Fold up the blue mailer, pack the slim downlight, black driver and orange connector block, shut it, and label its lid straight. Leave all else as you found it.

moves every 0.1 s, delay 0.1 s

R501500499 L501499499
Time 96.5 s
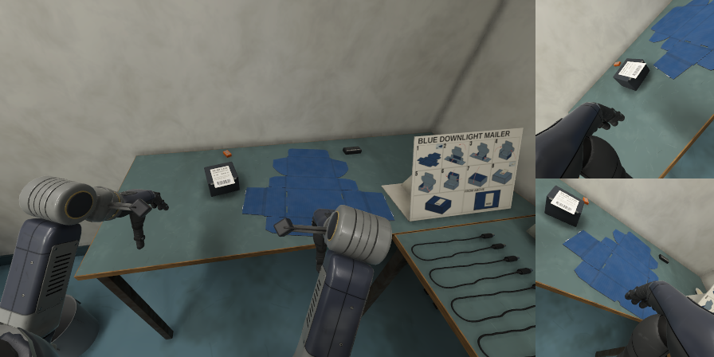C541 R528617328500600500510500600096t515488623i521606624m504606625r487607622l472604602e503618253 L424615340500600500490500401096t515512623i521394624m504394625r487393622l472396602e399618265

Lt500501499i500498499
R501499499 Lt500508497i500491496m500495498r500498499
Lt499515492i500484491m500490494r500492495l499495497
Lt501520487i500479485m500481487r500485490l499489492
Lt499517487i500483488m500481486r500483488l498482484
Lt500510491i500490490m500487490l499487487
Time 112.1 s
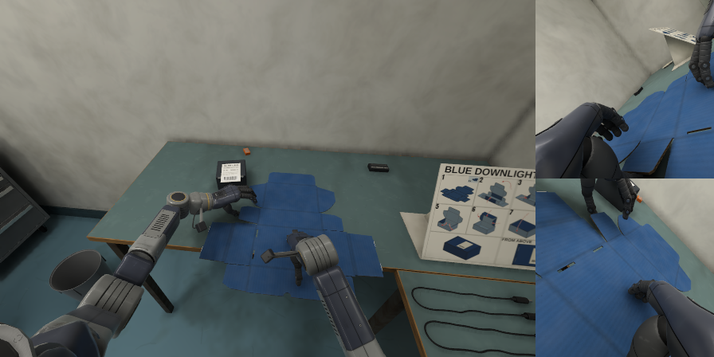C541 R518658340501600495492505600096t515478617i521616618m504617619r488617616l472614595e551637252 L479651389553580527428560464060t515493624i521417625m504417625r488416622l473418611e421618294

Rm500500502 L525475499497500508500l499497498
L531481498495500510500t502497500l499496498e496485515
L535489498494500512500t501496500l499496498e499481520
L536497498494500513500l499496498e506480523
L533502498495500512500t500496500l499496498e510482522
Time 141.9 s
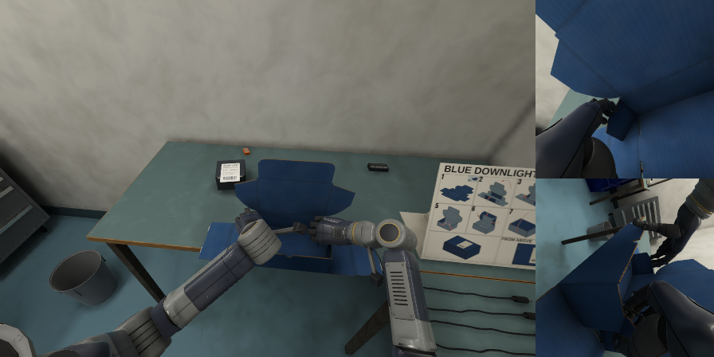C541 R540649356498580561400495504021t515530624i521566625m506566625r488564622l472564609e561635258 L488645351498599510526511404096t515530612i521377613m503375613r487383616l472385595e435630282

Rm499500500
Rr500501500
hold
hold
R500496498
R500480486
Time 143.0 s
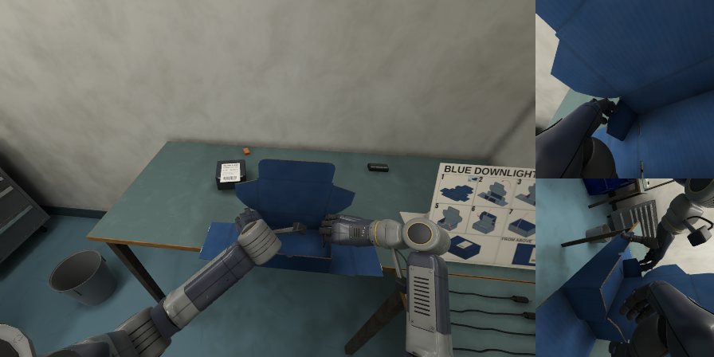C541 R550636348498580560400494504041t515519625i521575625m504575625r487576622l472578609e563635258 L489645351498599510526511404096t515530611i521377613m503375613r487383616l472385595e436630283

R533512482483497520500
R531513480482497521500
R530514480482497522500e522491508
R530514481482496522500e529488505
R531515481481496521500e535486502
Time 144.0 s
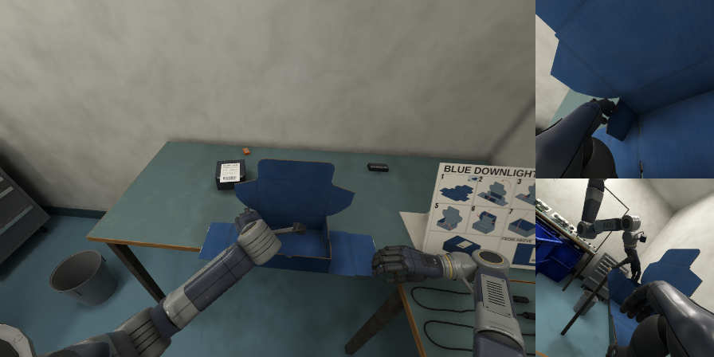C541 R579657327439578511423438513045t515517624i521577625m504576625r487577622l472579609e589624261 L488645351498599510526511404096t514530611i520377613m503375613r487383616l472385595e435630282

R491512518
R491503526t499496500
R495488519t498497500
R498472507500501500500
R497462500
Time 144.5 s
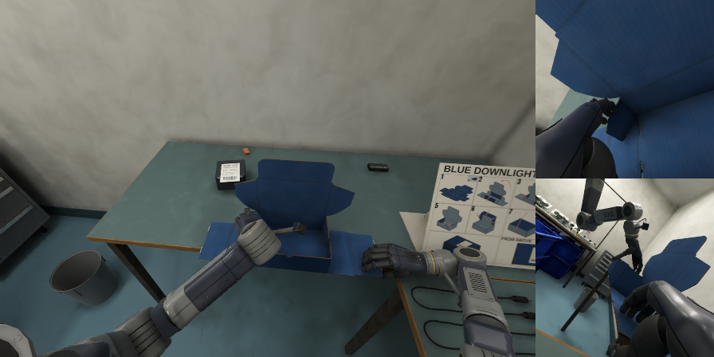C541 R576661334439579510422438513045t515517625i521577625m504577625r487577622l472579609e590621267 L488645351498599510526511404096t514530611i520377613m503375613r487383616l472385595e435630282

R494460499t500501500
R489461501
R482462502e497503497
R475462503e496503497
R469463503
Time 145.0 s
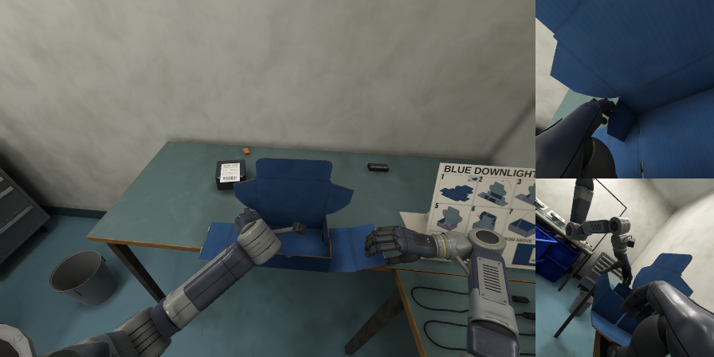C541 R572640335440579511422439514046t515516625i521577625m504577625r487577622l472579609e588624264 L488645351498599510526510404096t513531611i520377612m503375613r487383616l472385595e435630282

R463468503t501503499
R461473504
R461478504
R463484503t500502500
R467489503
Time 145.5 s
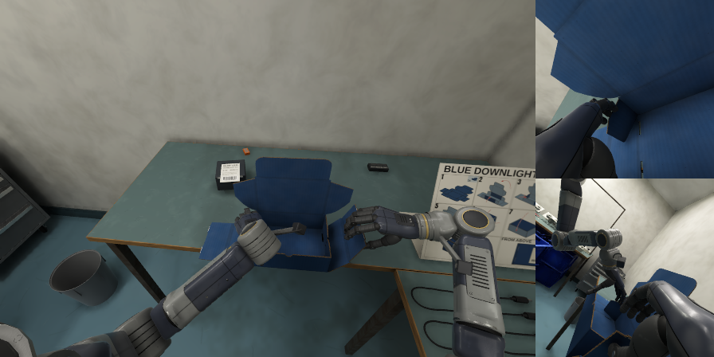C541 R553623336440579511422439514045t515517624i521577625m504577625r487577622l472579609e583626264 L488645351498599510526511404096t514530611i520376612m503375613r487383616l472385595e435630282

R476494502
R500500500
R524505498
R539509496
R544512496i500496500m500496500r500496500l501496500e517492499
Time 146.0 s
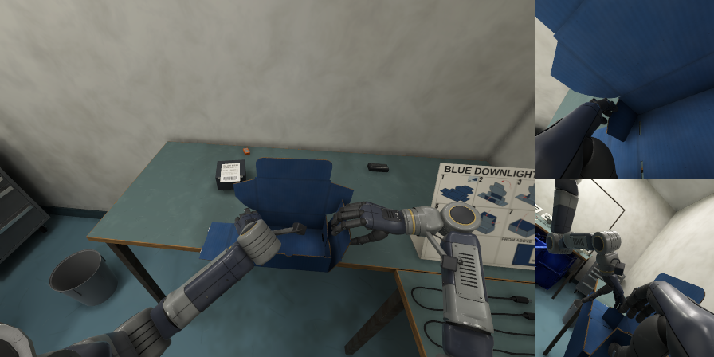C541 R548621337440579511422439514044t515517624i521577625m504577625r487577622l472579609e582627265 L488645351498599510526511404096t514531611i520376612m503375613r487383616l472385595e435630282

R544509499499499495500t500500501i500495500m500495500r500495500l501495500e526485501
R543505502498499490500t500499500i500495500r500495500l500495500e535477502
R543504504498499489500t501505500i500498500m500499500e540471501
R543505504498499489500t502520496i500492498m500496499e535470502 L499507499
R539510505498499490500t503535490i499484496m500492498e523475505
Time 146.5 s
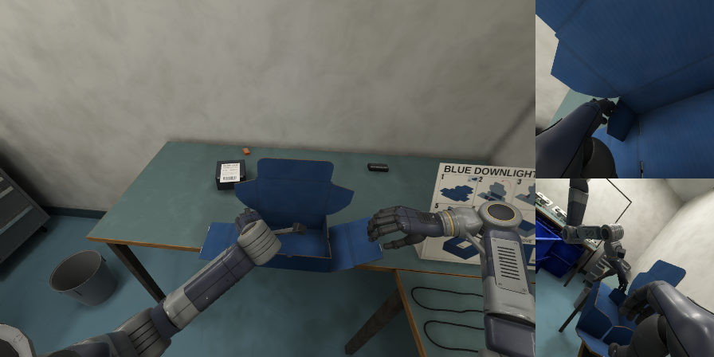C541 R573625337448585509416447514039t515518624i521572625m504572625r488572622l472574609e597617265 L488645351498599511526511404096t514531611i521377612m503375613r487383616l472385595e435630282

R532516507499500492500t500501500i500499500m500499500e513482508
R519528510500500495500t499487503i500506502m500502501e504490510
R509538513t498481505
R505543514
R505540513
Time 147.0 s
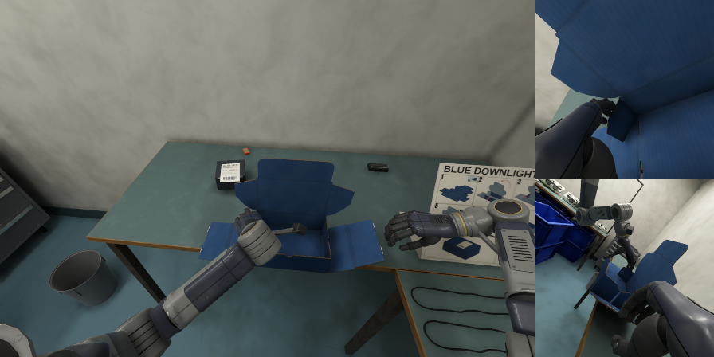C541 R588636341458590507411457514026t516528623i521568625m504570625r488571622l472574609e603609270 L488645351498599511526511404096t515530611i521377612m503375613r487383616l472385595e435630282

R503525508i500501500
hold
hold
hold
hold
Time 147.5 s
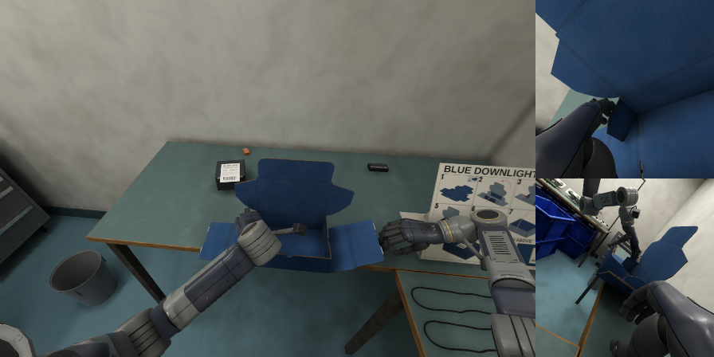C541 R590650345458591507410458514032t515523624i521571625m504570625r488571622l472574609e601607275 L488645351498599511526511404096t515530611i521377612m503375613r487383616l472385595e435630282

hold
hold
R498499500
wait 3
R498511502
R496517503t500498500i500502500m500502500r500502500l500502500
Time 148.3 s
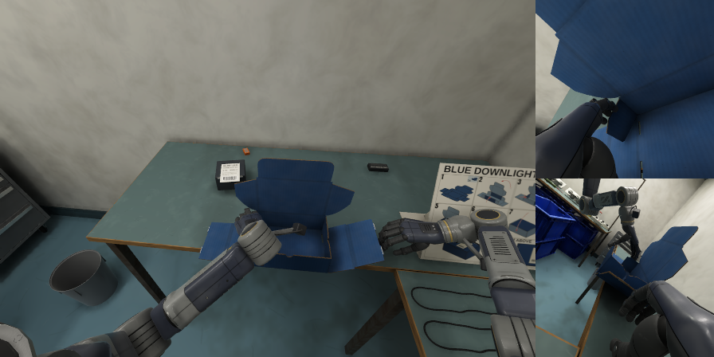C541 R590650345458591507410458514032t515523624i521571625m504570625r488571622l472574609e601607275 L488645351498599511526511404096t515530611i521377612m503375613r487383616l472385595e435630282

R488496503500499501500
R480469504500499502500t500497500i500503500m500504500r500503500l500503500
R473458505500500503500e500506492
R468460506501500504500t500497500i500503500m500504500r500503500l500503500e498506495
R464467507501500505500e494507499
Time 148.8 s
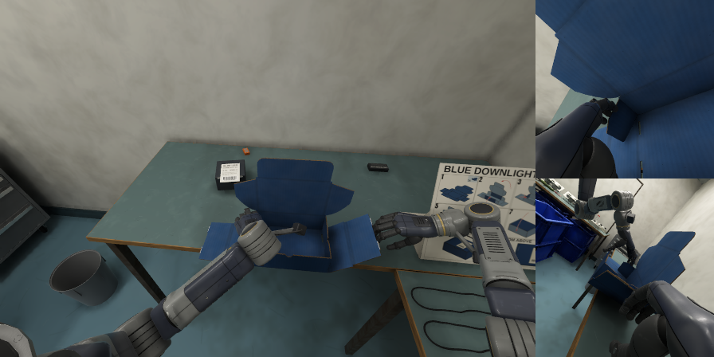C541 R582643347456589507412455513038t515520624i521574625m504574625r487574622l472576609e600609274 L488645351498599511526511404096t515530611i521377612m503375613r487383616l472385595e435630282

R462474508500500506500t500496500i500503500m500504500r500503500l500503500e491508501
R461481508500500505500e490508503
R461487508501500505500t500496500i500503500m500505500r500503500l501503500e488509503
R461493509501500505500i500503500m500505500r500503500l501503500e487508504
R462498510501500504500e487507505
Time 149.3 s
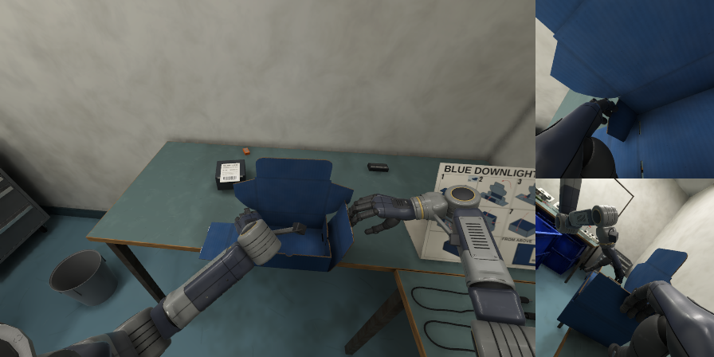C541 R563630351449586508415448513046t515516624i521577625m504577625r487578622l472580609e595613275 L488645351498599510526511404096t514530611i520377612m503375613r487383616l472385595e435630282

R468504507m499504500l500501500
R475509504i500499500m499501501r500499500l500499500
R478515502500501497500r500499500
R479520502500500494500t500504500i500497500m500497500r500496500l500497500
R483523500506497490500m501495500r500496500l500496500
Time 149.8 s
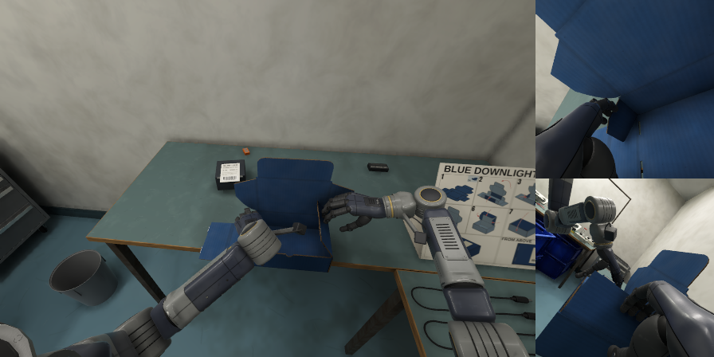C541 R545632354446584509417446513050t515514624i521577625m503581626r487579622l473582609e589617276 L488645351498599511526511404096t515530612i521376612m503375613r487383616l472385595e435630282

R489524498513494486500t500505500i500495500m501494500r500495500l500496500
R493520498515497482500t500504500i500495500m500495500r500495500l500496500
R495515500514501481500t500504500i500495500m500495500r500495500l500496500
R497513500515503483500t500504500i500499500m500495500l500496500e500510482
R498513499515504487500t500504500m500494500r500495500l500495500
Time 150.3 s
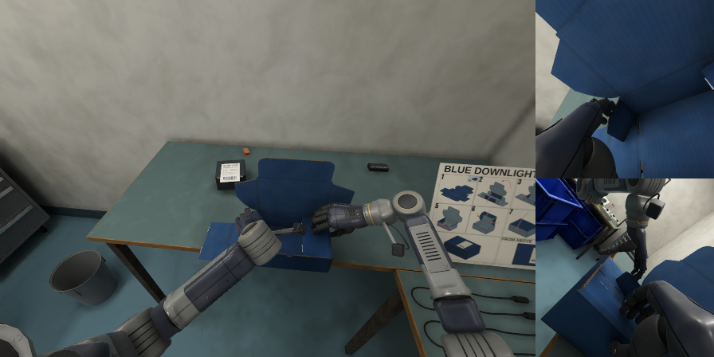C541 R540643355469592525405468500039t515520624i521575625m504574626r487572622l473576609e587621272 L488645351498599511526511404096t515530612i521376612m503375613r487383616l472385595e435630282

R500514498514503491500t500499500i500499500m500498500l500495500
R502514498513502494500t501506499i500494499m500499499l500497500
R503513498512502495500t501507499m500498499l500498500
R503512499511502496500r500499500
R502508500t500505499i500495500m500498500r500498500l500498500
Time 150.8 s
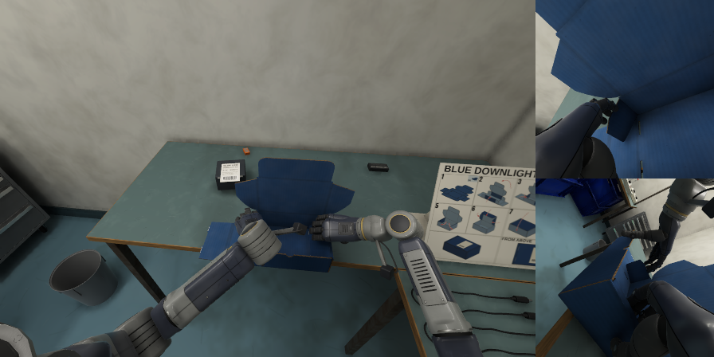C541 R541649355486585550401484499030t515526624i521572625m504570625r487567622l473570609e583628260 L489645351498599511526511404096t515530611i521376612m503375613r487383616l472385595e435630282

R501504500t500505499i500495500m500498500l500498500
R500502500500500500500t500505499i500494500m500497500r500498500l500498500
Rt501507499i500494499r500498500l500498500
Rt501508499i500494499m500497500r500498500l500498500
Rt501510498i500494499m500497500r500498500l500497500
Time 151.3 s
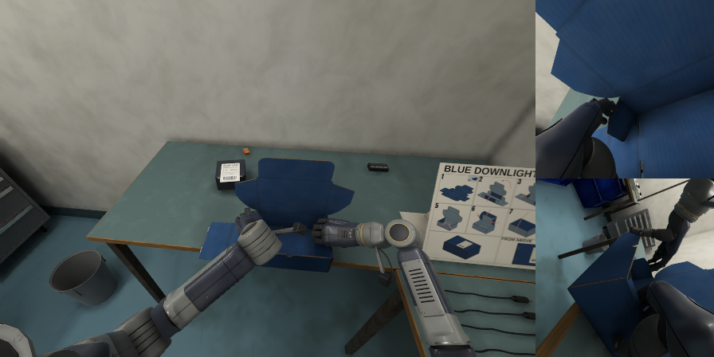C541 R542651355487582555401486499023t515529623i520568625m504566625r488565622l472567609e581630257 L488645351498599511526511404096t515530611i521376612m503375613r487383616l472385595e435630282

Rt502511497i500493499m500496499r500498500
Rt502513497i500492499m500496499r500498500l500497500
Rt502514496i500493498m500496499r500498500
Rt502515496i500493498r500498500l500498500
Rt503516495i500493498m500496499r500497500l500498500
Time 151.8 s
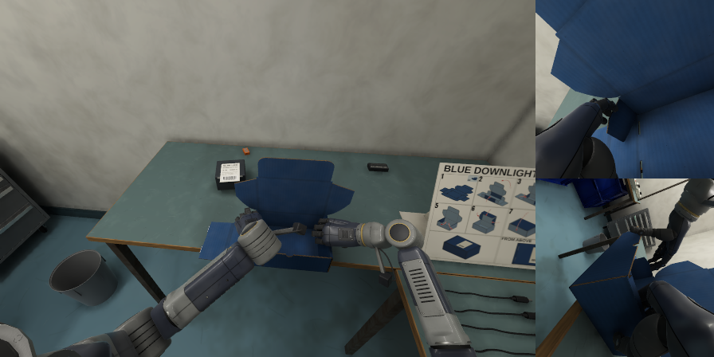C541 R542651355488583555401486499015t515533623i521563625m504562624r488562622l472563609e581630257 L488645351497599511526511404096t515530611i521376612m503375613r487383616l472385595e435630282

hold
Rm500497499
Rt502508498i500498500m500499500r500499500l500499500
Rt502504499i500501501m500501501
R497500500500500500500t502507498m500500501
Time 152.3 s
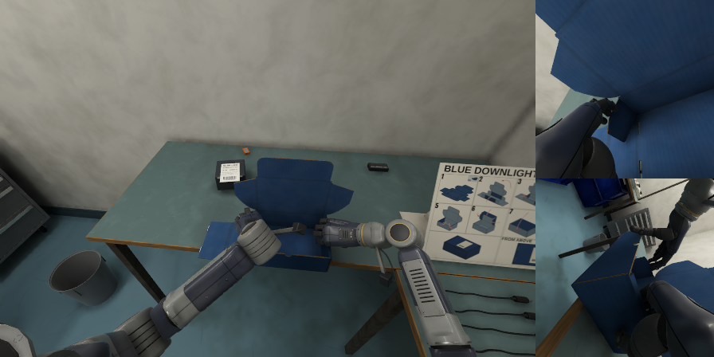C541 R542651355488583555401486499008t515536623i521559624m504559624r488559622l472561609e581630257 L488645351498599511526511404096t514530612i521376612m503375613r487383616l472385595e435630282

R498504501500502497500t503520492i499492497m500496498
R499508502499504495500t504522491i499490496 Lm501504502r500499500
R498507501499502496500t504522491i500489496m500494497r500496498l500498500 L499505498492499500500t501499500i500503501m501503501r500497498l500498498
Rt504520492i500491497m501494498 L499503498488499500500t501502499i499500500m501501500r500494495l499495495
R497505501499500500500t505521492i500490497r501496498 L500504498490500500500t501504498i499499499m501500499r500492494
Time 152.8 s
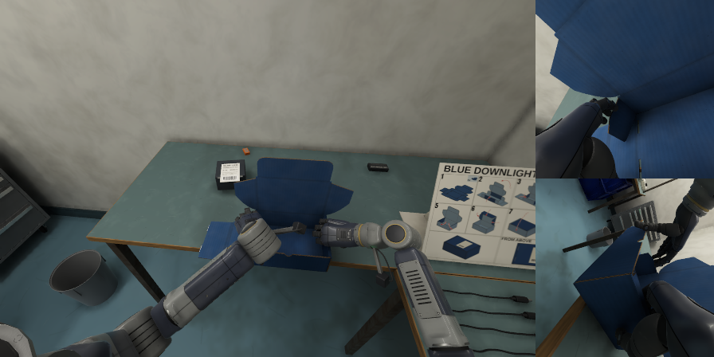C541 R543652355494583556400491502004t514539621i520558623m504558623r487559622l472560609e580630257 L488645351498599510526510404096t514529612i521376612m503375613r487382615l472385595e435629284

Rt505522490l501498499 L499506498493500500500r500493495
Rt505523489i499490496m500494498 Ll499496496
R498505501499500501500t505524489i499489496r500497499 Ll499496496
R499502500499497504500t505525488i499489495 Li500503502m502504502l499496496
R499499501500495508500 Lm502505502
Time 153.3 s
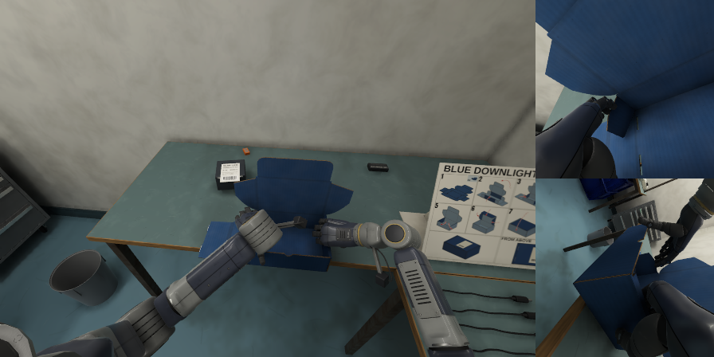C541 R543652356494583556400491502003t514539622i520557624m504558624r488558621l472559609e580630257 L488644350497600502526503403096t515533610i521372609m503371610r487373609l471380589e436628287

R499497501500494510500t506527487i500487495m500493497r500496498 Li500504503m502506503
R500495500501494510500
R500495500501496508500t506528486i500486494m501492496r501495498 Li501505503m502506503
R500496500501497506500 Li501505503m503506503
Rt506530484i499485493m501491496l500496499 Li501506503
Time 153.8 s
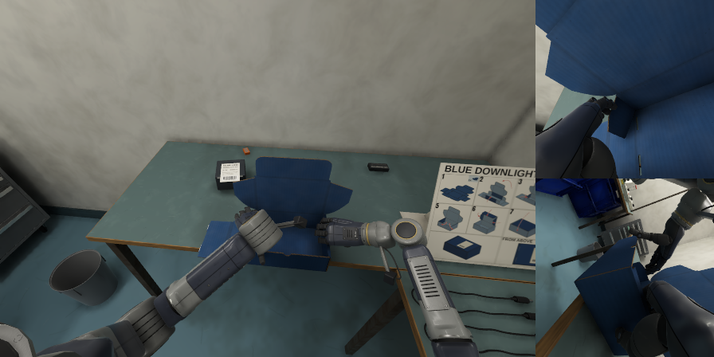C541 R542651355478581554403478493004t515539622i521558624m504558624r487559621l472561609e582629259 L488644350497600502526503404096t515533610i521372609m503372611r487373609l470378587e436628286

Lm502506503
Rt506532483i499485493 Li500505504
Li500505504
R499499499500501500500
R499500499500502498500
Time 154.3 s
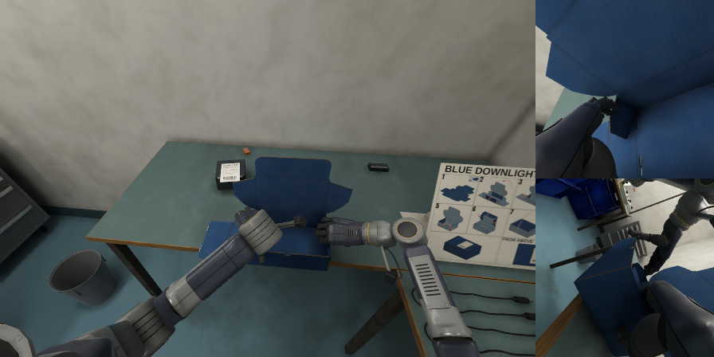C541 R543650355476581554403477492003t515539622i519557624m505558624r488558621l472561609e582629259 L488644350497600502526503404096t515533610i522373610m504374612r487373609l470378587e436628286

R499501499500503497500 Li499506503
R499502499500504497500
R498501500500503497500i501483493m500490495r500494497 Li499506504m501504502
R498501500500503497500 Li499506504
R499500500 Li499507504
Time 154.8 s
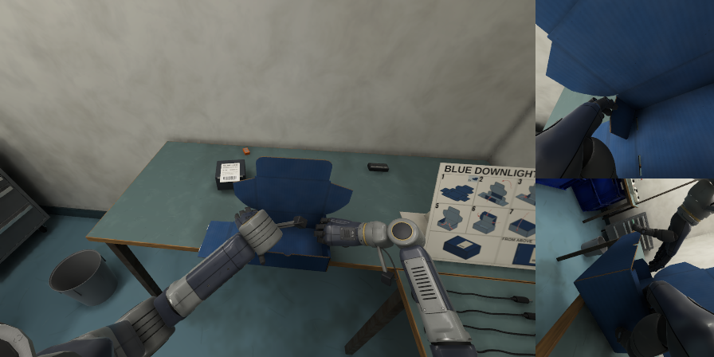C541 R542651355485582555401484497003t515540622i519558624m505558624r488558621l472560609e581629258 L488644350497600502526503403096t515533610i522374610m504375612r487373609l470378587e436628286

Lm501503502
hold
Li498507504
Rt505529485i500486494m500492496r501495498l499497499
Rt504521490i501490496m500494497r501496499
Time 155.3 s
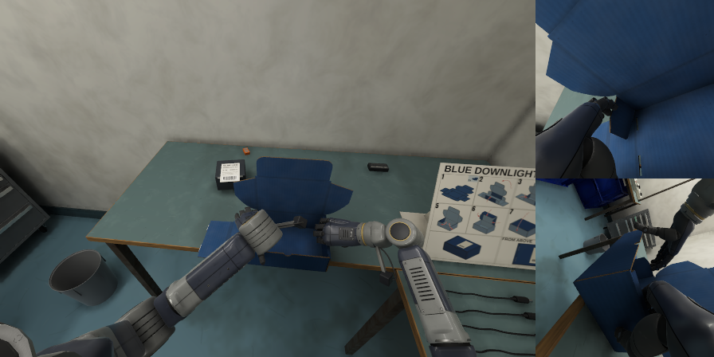C541 R542651355487583555401486498003t515539622i520558624m504558624r487558621l472560609e581629258 L488644350497600502526503403096t515533610i522374610m504374612r487373609l470378587e436628286

R499500500t503514495i501494498m500496498r500497499l499498500 L499506498i498508504
R497504502t502509497i500496499m500497499r500498499l500498500 L499502497
R494509502t502507498i500498499 L499497497
R495513501500500502500t502505499i500499500m500498499 L499492498m501502501
R496516501500499503500t502504499i500501500m500499499r500499500e499500499 L499490499i499502502
R497514500500498504500i500502501m500501500r500501500 L499494500i501495498
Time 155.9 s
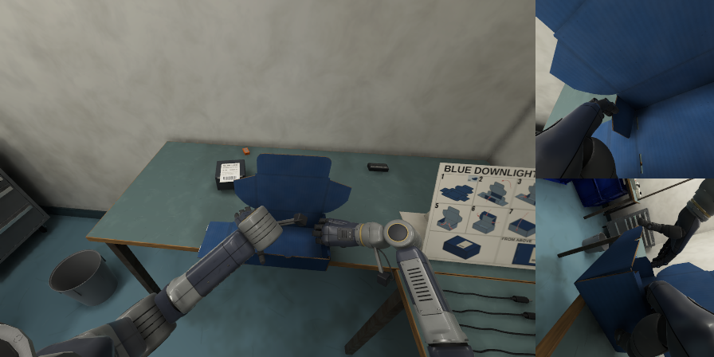C541 R542652356487582556401485499005t515537623i521557624m504557624r488558621l472559609e580630257 L488643350497600500526501403096t515533610i520380613m505376613r487373609l470378587e437627288

R499513499500497504500t503505499i499500500l501499500 L499497500i501494497m500498499
R498515499t501506499 Lm499497499
R497517499i500499499
R497517499500500497500 Lm499499499
R497517500500502494500t502506498i501500500r500501501
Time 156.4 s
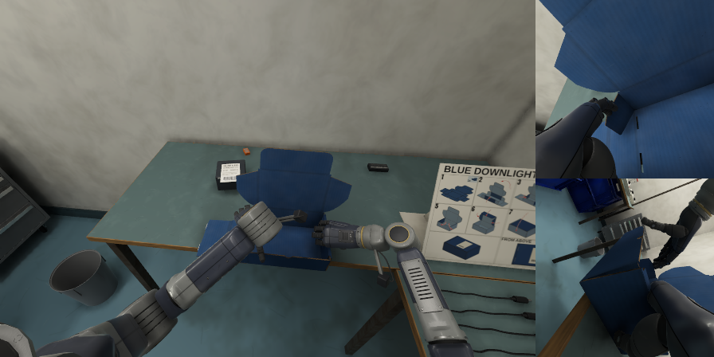C541 R542655356481582555402479497008t513535624i520558624m504558624r488559621l472559609e581629258 L489641350497600499526499403096t515533610i521375611m504374613r487373609l470378587e437626290

R497518500501503494500
R497518500502503494500
R497518500502502493500t503505499i500498500m500498500r500499500
R496517500502502493500
R496513501
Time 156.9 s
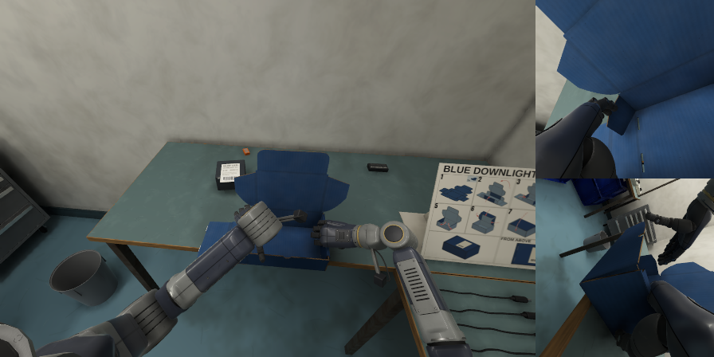C540 R542655356489584554401487501008t514537623i521560625m504560625r487561622l471561610e581630259 L488641350497600499526499403096t515533610i521375611m504374612r487373609l470378587e437626290

R496509500502502496500r500498499
R497505500t502505498
R499500500503500499500
R499500499
Rt500506499
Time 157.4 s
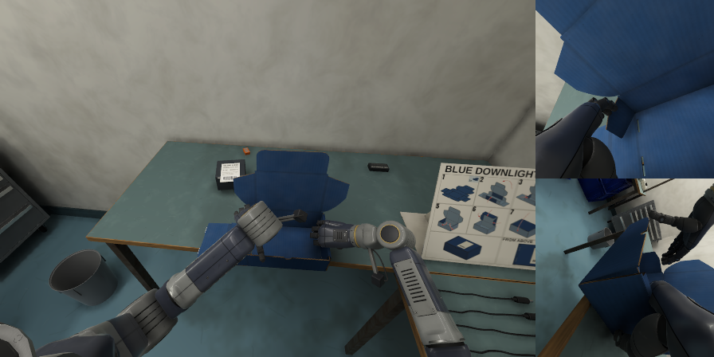C541 R541655356493584554400490502007t515536623i521558624m504558625r487559621l472559609e581630257 L488640349497600498526499403096t515533610i521375611m504374612r487373609l470378587e437626289

hold
hold
R500501499i500499500m500498500
Rt500506498i500498500
R499500500500498501500t502516494i499493497m500495498r500498500l500498499
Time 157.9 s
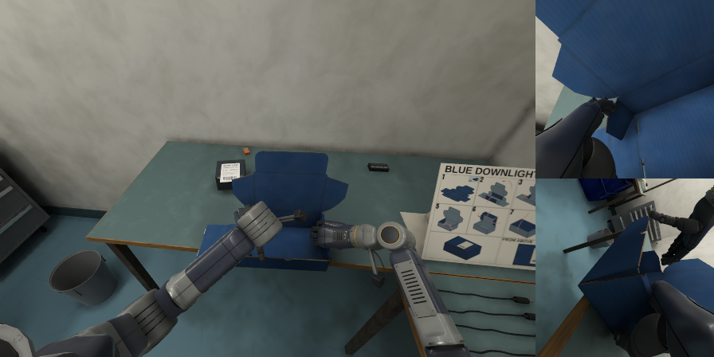C541 R541655356493583555400491502007t515536624i521558625m504558625r487559621l472559610e580630257 L488640349497600498526499403096t515533610i521375611m504374612r487373609l470378587e437626289

R498498502500495501500t504530486i499486494m501492496r501497499l500497499
R498497502501495501500t505538478i499481491m501489494r501495498
R499497501501497501500t505538478r501495498
R499497499501498503500i498481491m500489495
R500496498501497505500r500496499
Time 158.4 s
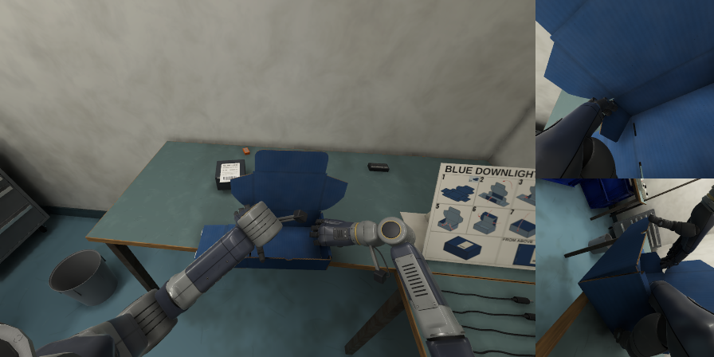C541 R540654356489583554401489496003t516538623i525556624m504557624r488558621l473558609e582629259 L488641349497600498526499404096t515533610i521375611m504374612r487373609l470378587e437626289

R500497499501497506500
R500497499501497505500l500497499 Lr501501500
R499498499500498503500
R500500499500501499500
R499501499500503497500 Lr500502501
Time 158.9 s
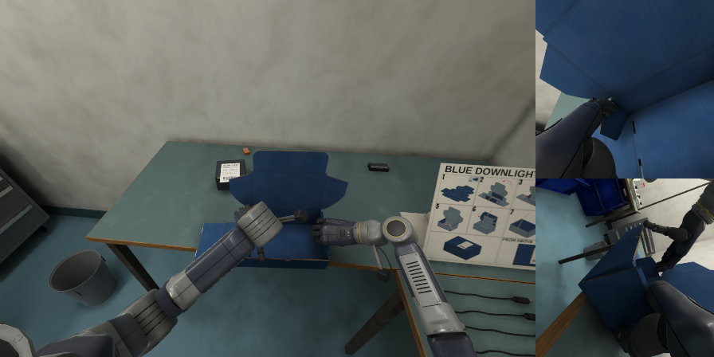C541 R540654356482582554402484492003t514538623i518556624m503557625r487558621l472559609e582628260 L488640349497600499526500404096t515533610i521375611m504374612r488372608l470378587e437626289

R499500499500503497500
R499500499500502498500
R499500498i502479490r500496499l499499500 Lr500499500
Rt504533482i502481491r500497499 Lr500499500
Rt505536479i501479490
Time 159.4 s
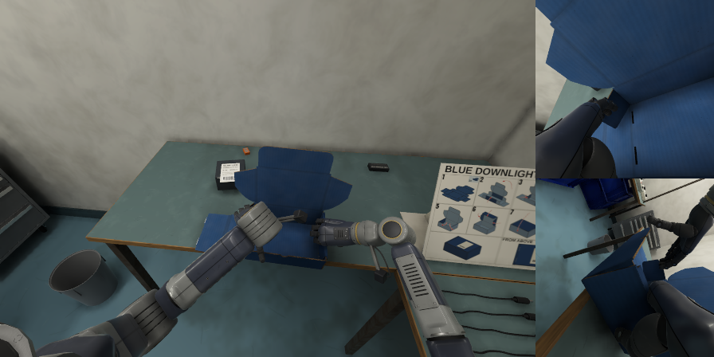C541 R540654356488583554401489496003t515539623i520557624m503556625r487556621l472557609e582629259 L488641349497600498526499403096t515533610i521375611m504374612r488373608l470378587e437626289

Rr501496499l500499500
Rt504536479
Rt502533482i498482492
Rt503537479i497480491l500498500
R500499498i498480490m502489494r500495498
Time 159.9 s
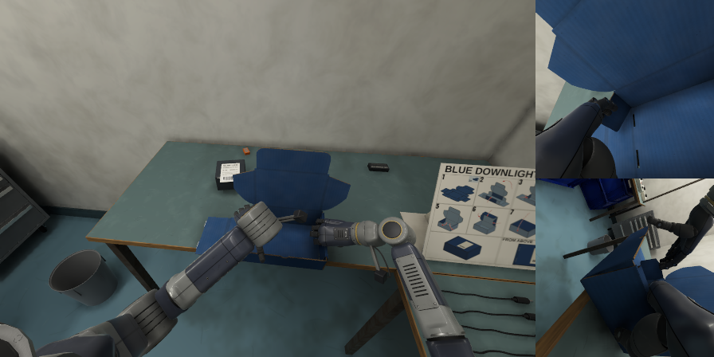C541 R540654356488583554401489496003t515539623i520557625m503556625r488556621l472557609e582629259 L488641349497600498526499403096t515533610i521375611m504374612r488373608l470378587e437626289

Ri499479490
Rl500498500
hold
Rt500535481i494484492m499490495l500497499
Rt498528486i494488494m499493496r501497499
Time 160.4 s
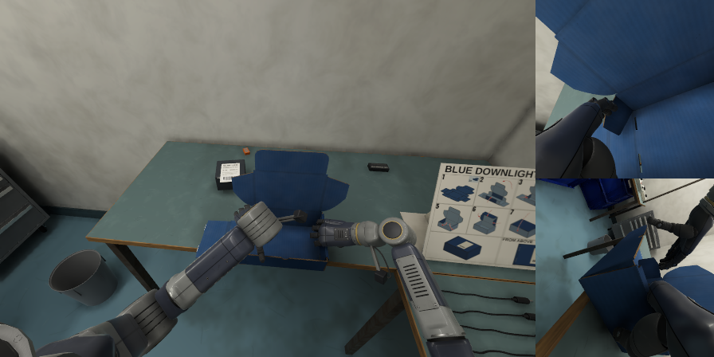C541 R540654356488583554401489496003t517538623i526556625m506556625r487556621l473557610e582629259 L488641349497600498526499403096t515533610i521375611m504374612r488373608l470378587e437626289

Rt496520491i495491496m499495497l500498499
R500499499500499502500t496514494i498493497m500496498r500499500
R500499499501498503500t496511496i499494498
R500503499501498504500t497510496m500496499l501500500
R500508499500498504500t497509497m500497499
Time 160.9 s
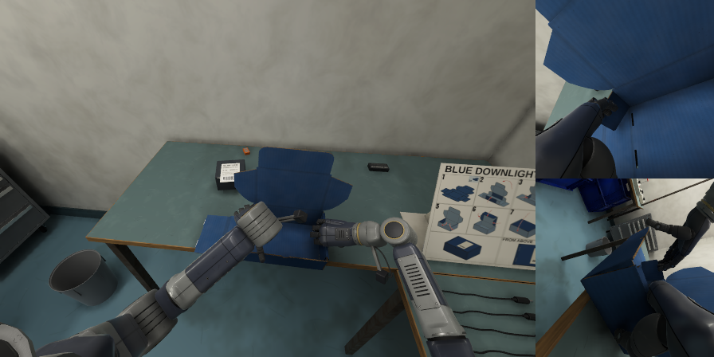C541 R540654356485582555401486494005t515537623i521558625m504557625r487556622l472556609e582629259 L488641349497600498526499403096t515533610i521375611m504374612r488373608l470378587e437626289

R501510499500497504500t497507498i500496499m500498499
R501512499501497504500
R500514498501498502500t502508498i500497499
R499516498t502507498
R498516498502500496500
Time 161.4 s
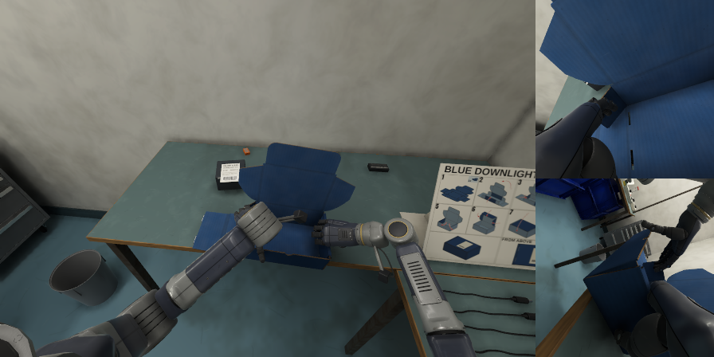C541 R541656357477582552403479492005t515537624i521558625m504557625r487556622l472557609e582628261 L488641349497600499526499403096t515533610i521375611m504374612r488373608l470378587e437626289

R498516497502502494500e497504492
R497516497503503493500
R498517497504503493500t501506498
R499517497504502493500
R499516497504502494500
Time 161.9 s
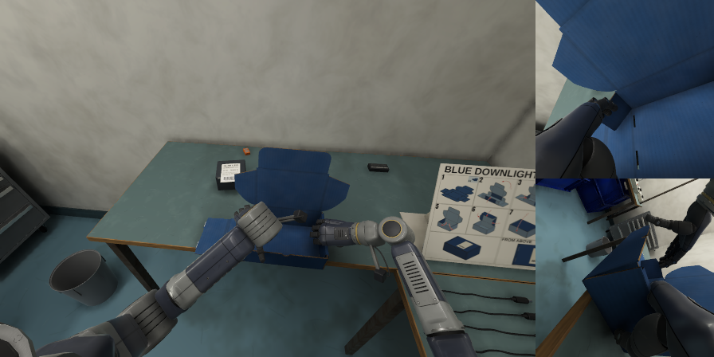C541 R541656357487585552401487497005t515538623i521558625m504558625r487557622l472558610e583628261 L489641349497600499526499403096t515533610i521375611m504374612r488373608l470378587e437626289

R500512497
R500507497
R500504497
R500501497504499500500
R499501498504499500500
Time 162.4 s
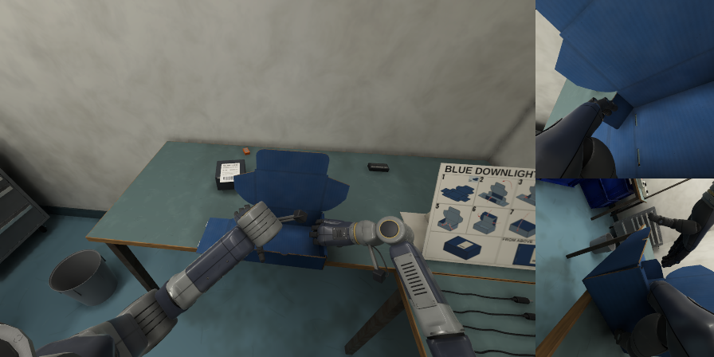C541 R540655356491585552401490498005t515537623i521558625m504558625r487557622l473557609e583628260 L488641349497600498526499403096t515533610i521375611m504374612r488373608l470378587e437626289

hold
hold
L500500499
Rt500505499i500498500m500498500l500499500 L500499499t500496503i500504504m500504504r500505504l501504504
Rt500502500i500499500m500499500r500499500l500499500 L500493499t500490507i500505504m500510508r500506504l501505505
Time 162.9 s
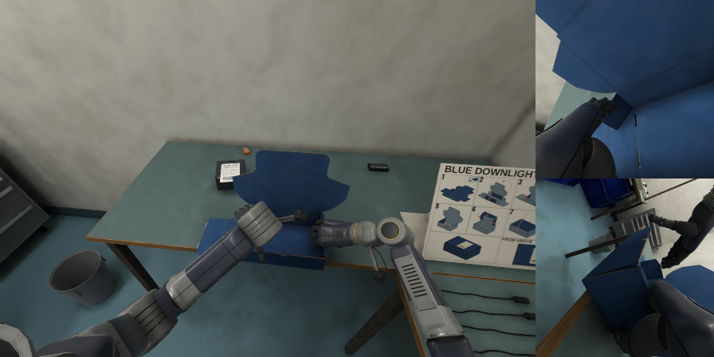C541 R540655356490584554401490497006t515537623i521558625m504557625r487557622l473557609e582628259 L488641349497600498526499403096t515533610i521375611m504374612r488373609l470378587e437626289

Rt500499500i500501500m500501500r500501500l500501500 L499487500t500489507i501506504m500505504r500506504
Rt500498500i500502500m500502500r500502500l500502500 L495489500500502500500i501507505m500506504r500506504l501503503
Rt500497500i500504500m500504500r500504500l500503500 L491493500501504500500t500501500i500503501m500500499r500505504l501505504e491499499
Rt500496500i500505500m500505500r500505500l500505500 L486496500501506499500t500502499i500504502m500502501
Rt500487500i500512500m500513500r500515500l498515500 L484498499500507499500t500502499m500502501
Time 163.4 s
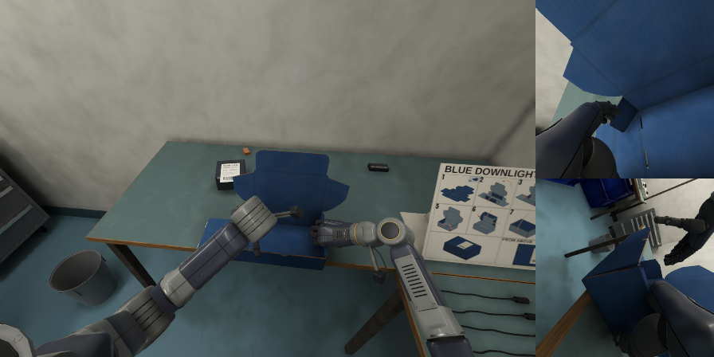C541 R540655356490584554401490497010t515535624i521561625m504560626r487559622l473559610e582628259 L486636349497600499523500403096t515522618i521383618m504382619r488382615l472385594e436625290

Rt500480500i500519500m500515499r500520499l499517501 L484500499500508500500t500498501i500499500m500500501
R500499498t500474500i500525500m500520500r501524500l499526499 L484500500500508500500t500497501i499500500m500501500
R500482494t500472501i500527500m500523501r501526500l500525496 L484500500500507499500t500499500i500500501m500501501
R499463491t501477500i500524499m500526501r500524500l500520494 L484500500500507499500t500499500i500499500m500501500
R496456491499501500500t500483499i500514499m500520499r500517499l501513494 L483499499501508499500t500496502i500502501m500502501
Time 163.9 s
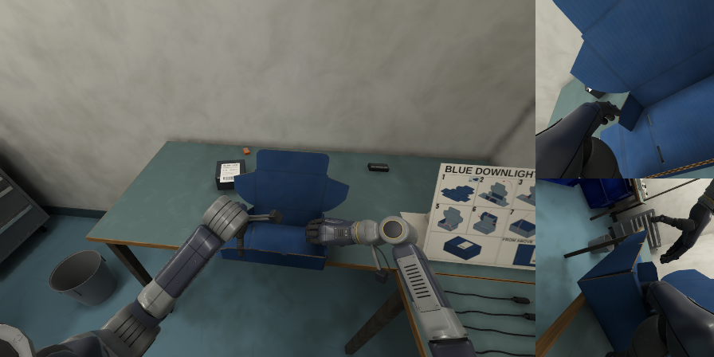C541 R540652355490584554401490497066t515506625i521590626m504584626r488588623l471589609e582628259 L478636349498600499509499400096t515521618i521384618m504384619r488384616l472387596e430628283

R493460493496502500500l501508496 L483499499500508499500t502500500i500501500m500501500
R483475499489505499500l500504498e512484526 L484500500500507500500t500501500
R473490504481508499500e508480537 L484501500500507500500
R469496506478510499500e501478542 L486502500500506499500m500499500
R468496506478511499500 L488504500501505499500
